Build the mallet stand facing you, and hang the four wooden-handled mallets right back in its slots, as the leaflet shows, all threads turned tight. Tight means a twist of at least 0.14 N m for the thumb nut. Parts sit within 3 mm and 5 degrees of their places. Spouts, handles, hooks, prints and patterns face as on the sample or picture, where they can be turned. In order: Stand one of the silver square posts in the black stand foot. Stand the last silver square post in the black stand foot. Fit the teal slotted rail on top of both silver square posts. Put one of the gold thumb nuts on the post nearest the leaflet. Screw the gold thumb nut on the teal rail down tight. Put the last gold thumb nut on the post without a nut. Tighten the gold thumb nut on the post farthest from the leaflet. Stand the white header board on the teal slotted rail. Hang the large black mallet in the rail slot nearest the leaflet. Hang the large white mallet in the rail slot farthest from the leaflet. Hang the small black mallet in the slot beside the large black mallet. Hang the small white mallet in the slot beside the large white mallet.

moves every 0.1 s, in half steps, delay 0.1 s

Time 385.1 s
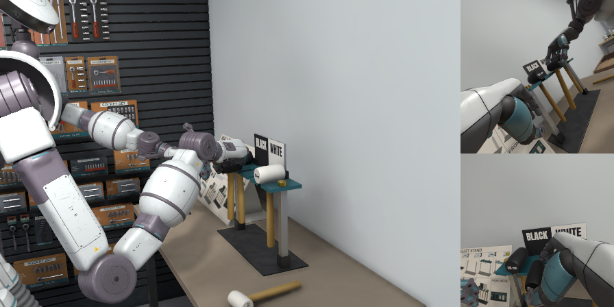C513 R499601647500572569594476525043t521513654i521598655m509556578e422639527 L469625698554582482421557525020t522462653i530422655m506422655e317558747

R504490505471506494500
R502490503478504497500
R501492502483502497500
hold
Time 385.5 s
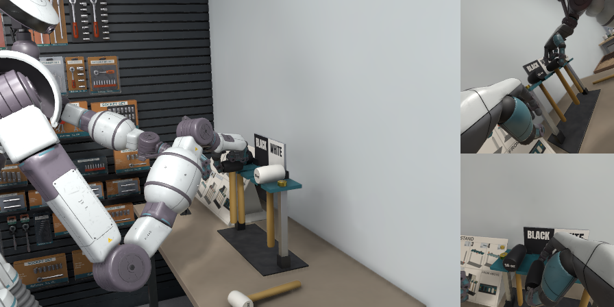C513 R500601647504583556594478526043t522513654i521598655m509556578e429636532 L469625698554582482421557525020t522462653i530422655m506422655e317558747

hold
hold
hold
hold
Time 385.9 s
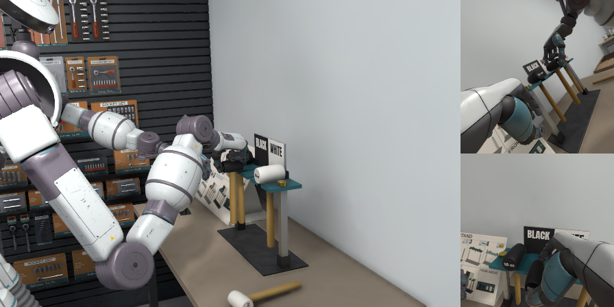C513 R500601647504583555594478526043t522513654i521598655m509556578e430635532 L469625698554582482421557525020t522462653i530422655m506422655e317558747

R500496500
R506498501497500500500
R514498505
R522498509497500500500
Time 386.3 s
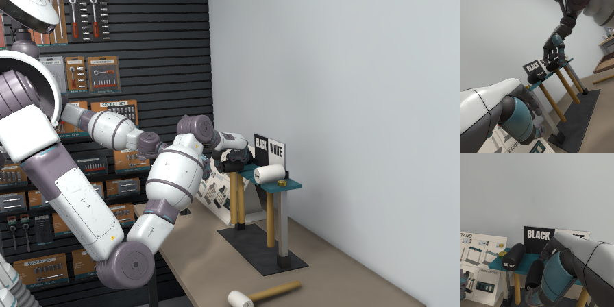C513 R501601647504584554594478527043t522513654i521598655m509556578e430635532 L469625698554582482421557525020t522462653i530422655m506422655e317558747

R527496510
R530496510
R531496512
R531498512e519486506
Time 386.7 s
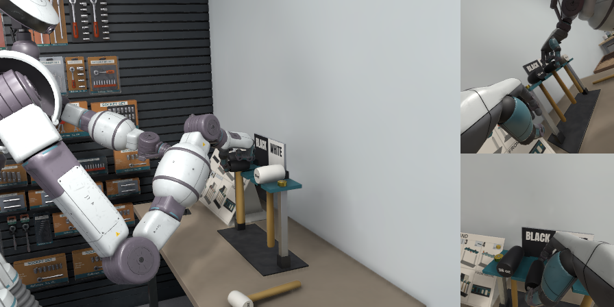C513 R507601650504584554594479527043t522513654i521598655m509556578e434633535 L469625698554582482421557525020t522462653i530422655m506422655e317558747

R528496511e525484497
R526498508e527482490
R519496506e521488495
R512496503e512492499
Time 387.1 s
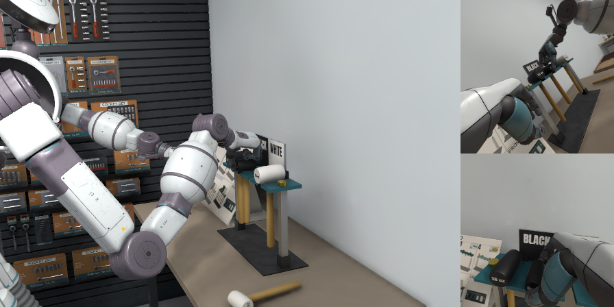C513 R512601652504584553594479527043t522513654i521598655m509556578e438630535 L469625698554582482421557525020t522462653i530422655m506422655e317558747

hold
R500496500
hold
hold
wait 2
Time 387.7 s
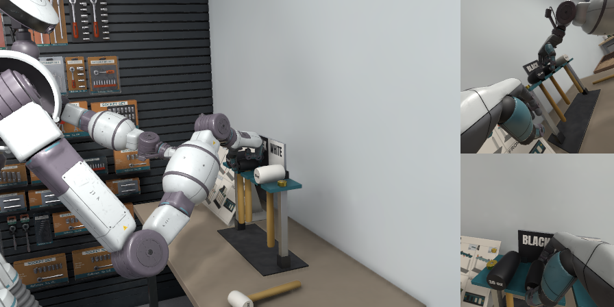C513 R513601652504584554594478527043t522513654i521598655m509556578e439629534 L469625698554582482421557525020t522462653i530422655m506422655e317558747

R500496500t502522497
R503498500
R504498499
R504500499499500498500
R503500500
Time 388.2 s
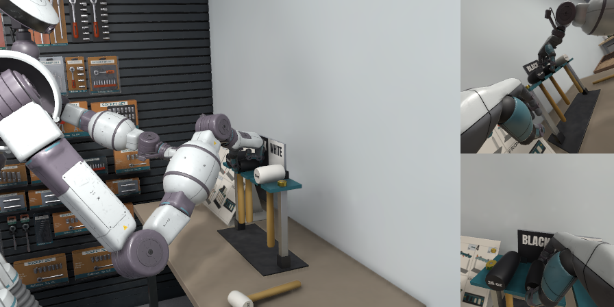C513 R514601652504584554594478527043t522513653i521598655m509556578e439629534 L469625698554582482421557525020t522462653i530422655m506422655e317558747

R500500500
hold
R499498498
hold
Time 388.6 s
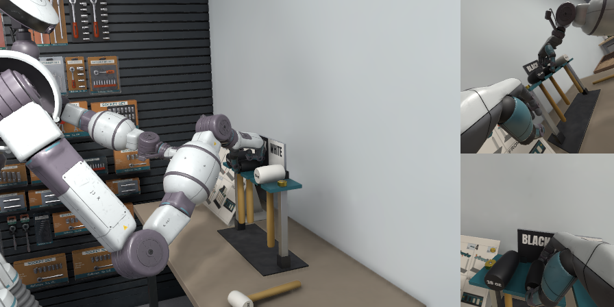C513 R514602652505585553594478527043t522513653i521598655m509556578e439629534 L469625698554582482421557525020t522462653i530422655m506422655e317558747

hold
hold
hold
hold
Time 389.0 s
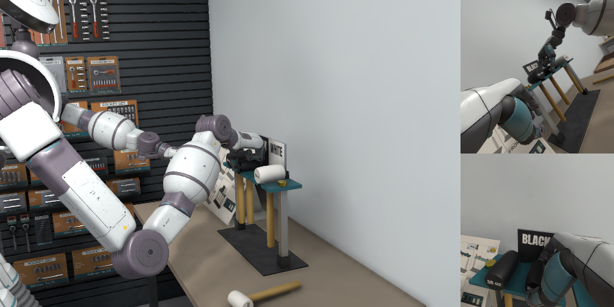C513 R514602652505584553594478527043t522513653i521598655m509556578e439629534 L469625698554582482421557525020t522462653i530422655m506422655e317558747

hold
R500500500t501517498i502485498
Rt500506500i500495500
Rt500499500i500501500
hold
Ri500501500
Rt500499500
Rt500498500i500502500
Rt500498500i500502500
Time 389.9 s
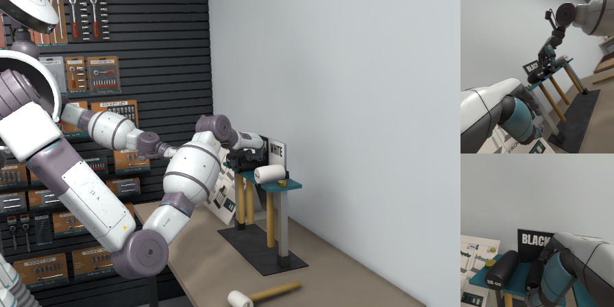C513 R514602652505584553594478527047t522510653i521600655m509556578e439629534 L469625698554582482421557525020t522462653i530422655m506422655e317558746

hold
Rt501500500
Rt500501500
hold
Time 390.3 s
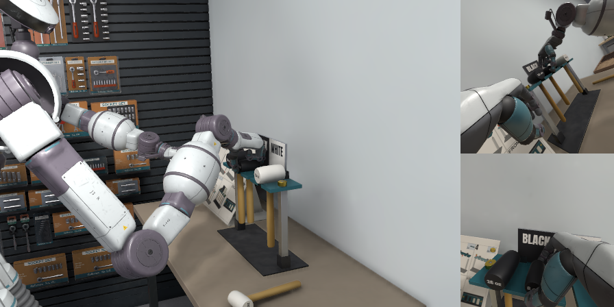C513 R514602652505584553594478527048t522510653i521602655m509556578e439629534 L469625698554582482421557525020t522462653i530422655m506422655e317558746

R500498500
R499496498
R500488497
R501482494t500501500i500501500m500499502
R498472491m500499503
R491466484502502499500i500501500m500499505
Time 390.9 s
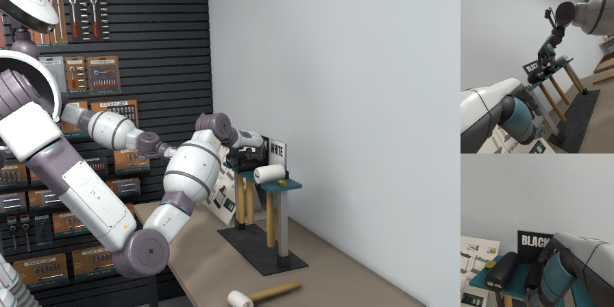C513 R514599652505584553594478527048t522510653i521602655m509556579e440628535 L469625698554582482421557525020t522462653i530422655m506422655e317558747

R481466471503508498500t500497500i500505500m500499507
R467478455506516498500t499495500i500507500m500500507
R456500441508524497500m500500507
R446522428512530496500t500498500m500500506
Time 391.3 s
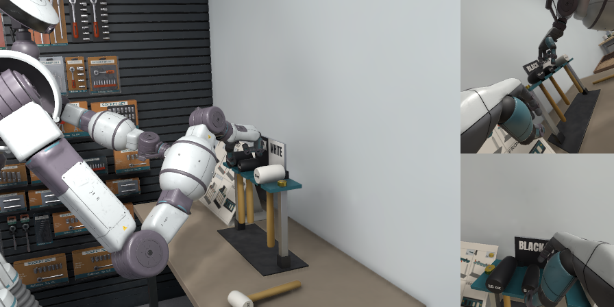C513 R510594645510583556595476519053t521508653i521608655m509555587e435632531 L469625698554582482421557525020t522462653i530422655m506422655e317558746

R446540418514536495500
R451550410514538495500e376556443
R459556404512538496500m500500501e370548439
R468562399512538496500e364540441
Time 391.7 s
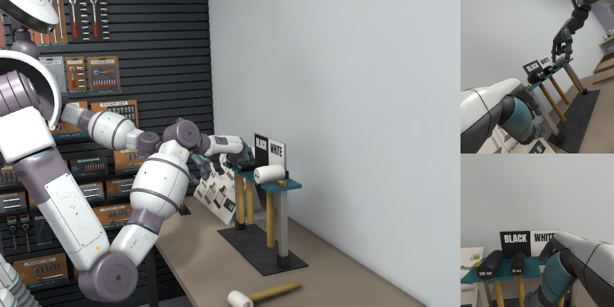C513 R500601629526577559596472494055t521507653i521609655m509554592e411643521 L469625698554582482421557525020t522462653i530422655m506422655e317558746

R475566399512538496500e359532448
R481566397512538496500e363522452
R487566398513536498500
R493568396512536499500
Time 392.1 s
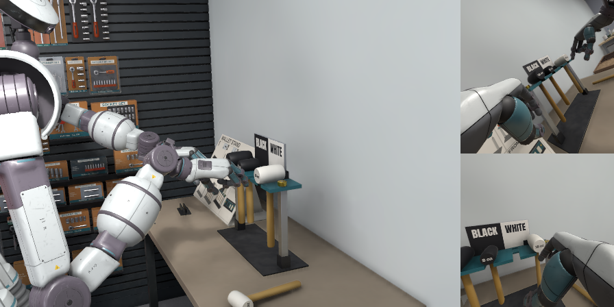C513 R496613608543571557590471468055t521507653i521609655m509554592e384648511 L469625698554582482421557525020t522462653i530422655m506422655e317558747

R497568398512536499500e393498463
R499568398509536498500e419490451
R504568398509536498500e424490462
R505568396510538500500e423492483
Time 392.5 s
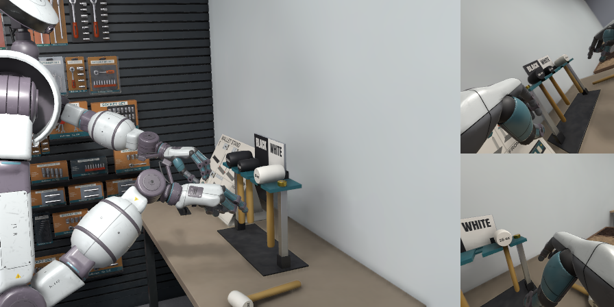C513 R496626588556566551580474446055t522507653i521609655m509554592e366647502 L469625698554582482421557525020t522462653i530422655m506422655e317558747

R505566399511540502500e441490477
R506562401510540500500e452490486
R507562402510540500500e466492485
R507562408510542500500e474496492
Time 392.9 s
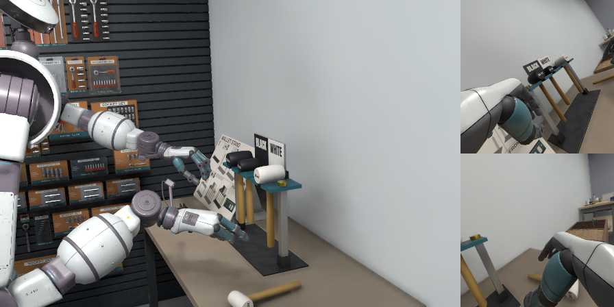C513 R497638567567562540563480425055t522507653i521609655m509554592e355645498 L469625698554582482421557525020t522462653i530422655m506422655e317558747

R506554414508542501500e479498508
R504550422508540501500e490500507
R504548438507534502500e502500499
R504546455504526502500e504502502
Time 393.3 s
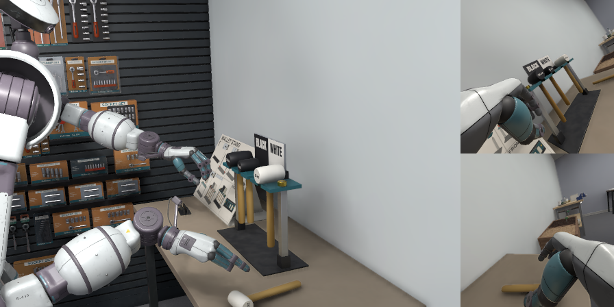C513 R499648550576560525541486410055t522507653i521609655m509554592e353644498 L469625698554582482421557525020t522462653i530422655m506422655e317558746

R507538472503516500500
R506536488501508502500
R506528498
R504518502
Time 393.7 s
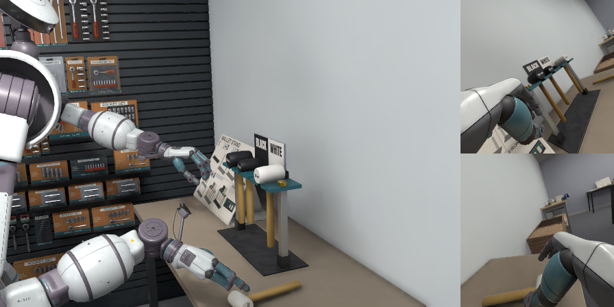C513 R500656545578560519532488406055t522507653i521609655m509554592e353644500 L469625698554582482421557525020t522462653i530422655m506422655e317558746

R503510500
R500506500
hold
hold
